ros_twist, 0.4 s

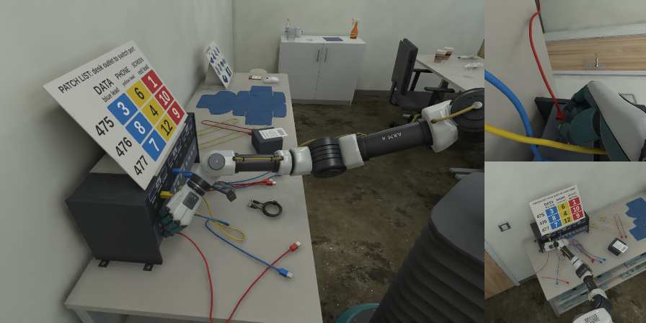R 606 -604 86, 60 -40 -69, 63 77 10, 0, tips 18 37 123, 16 59 125, 7 45 63, -10 43 56, -22 42 51. Base. Camera 745 -70 683, -50 -64 -58, -79 61 0

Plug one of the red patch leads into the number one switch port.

twist: {linear: {x: 0.007, y: -0.008, z: 0.004}, angular: {x: 0.01, y: 0.00, z: 0.01}}
gripper: {position: 0.000}
thumb: {thumb_x: 0.000, thumb_y: 0.000, thumb_z: 0.000}
index: {index_x: 0.000, index_y: 0.000, index_z: 0.000}
middle: {middle_x: 0.000, middle_y: 0.000, middle_z: 0.000}
ring: {ring_x: 0.000, ring_y: 0.000, ring_z: 0.000}
little: {little_x: 0.000, little_y: 0.000, little_z: 0.000}
cmd_vel: {linear: {x: 0.000, y: 0.000}, angular: {z: 0.000}}
